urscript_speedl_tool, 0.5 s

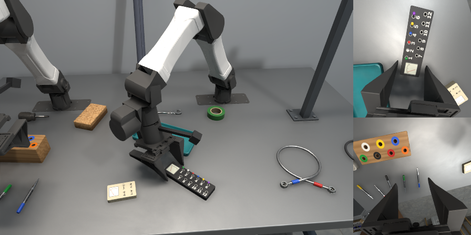R -390 420 441, 6 100 3, 100 -6 0, 75. L -6 532 460, 21 96 -16, -62 0 -78, 66. Camera 548, 0 61 79, 100 0 0

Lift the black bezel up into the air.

speedl(in_tool([0.000, 0.000, 0.000, 0.00, 0.00, 0.00]), a=5) # right
rq_move(0) # right
speedl(in_tool([0.001, 0.001, 0.002, 0.00, 0.00, 0.00]), a=5) # left
rq_move(137) # left
